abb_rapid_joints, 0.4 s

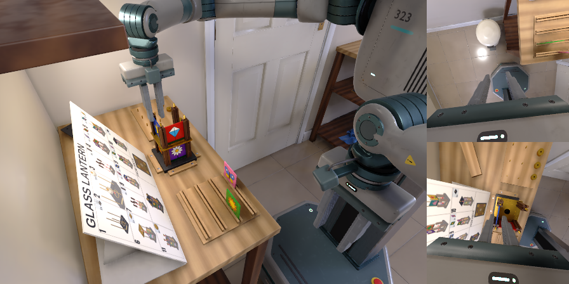R joints 77 56 -75 102 84 -95 129, 597 -365 195, 1 0 -100, -99 -10 -1, 22. L joints 87 38 -94 138 84 -88 104, 407 140 178, 0 0 -100, 6 -100 0, 46. Torso joints 760. Base. Camera 719 265 630, -33 -67 -66, -90 45 -1
T_ROB_R: MoveAbsJ [77.3,56.1,-74.9,102.2,83.6,-95.5,128.9], vmax, fine, tool0;
T_ROB_R: g_MoveTo 21.7;
T_ROB_L: MoveAbsJ [87.4,37.9,-94.4,137.5,84.1,-87.7,103.5], vmax, fine, tool0;
T_ROB_L: g_MoveTo 45.5;
Set_torso [759.7];
Set_base [0.0,0.0,0.0];

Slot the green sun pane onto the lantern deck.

T_ROB_R: MoveAbsJ [78.8,54.7,-74.2,105.6,85.2,-97.6,116.5], vmax, fine, tool0;
Set_base [0.0,0.1,0.0];
